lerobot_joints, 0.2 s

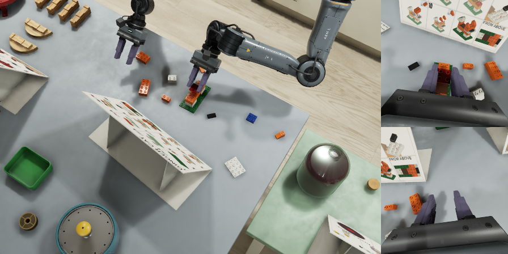R joints 24 71 -46 122 -27 -45 -85, 522 -317 91, 74 4 -67, 4 -100 0, 42. L joints 40 13 -67 107 -55 -95 -56, 477 -32 85, 76 2 -65, 3 -100 0, 31. Torso joints 490. Camera 1224 421 1484, -38 -24 -89, -54 84 0
{"right_j1.pos": 24.2, "right_j2.pos": 70.6, "right_j3.pos": -45.8, "right_j4.pos": 121.7, "right_j5.pos": -27.0, "right_j6.pos": -44.9, "right_j7.pos": -85.2, "right_grip.pos": 44, "left_j1.pos": 39.7, "left_j2.pos": 12.7, "left_j3.pos": -66.9, "left_j4.pos": 107.3, "left_j5.pos": -55.1, "left_j6.pos": -95.2, "left_j7.pos": -56.4, "left_grip.pos": 33, "t1.pos": 490.1}

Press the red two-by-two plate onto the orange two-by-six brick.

{"right_j1.pos": 24.2, "right_j2.pos": 70.5, "right_j3.pos": -45.8, "right_j4.pos": 121.6, "right_j5.pos": -27.1, "right_j6.pos": -44.9, "right_j7.pos": -85.2, "right_grip.pos": 44, "left_j1.pos": 42.2, "left_j2.pos": 13.0, "left_j3.pos": -68.2, "left_j4.pos": 105.1, "left_j5.pos": -54.9, "left_j6.pos": -92.6, "left_j7.pos": -55.2, "left_grip.pos": 21, "t1.pos": 490.1}
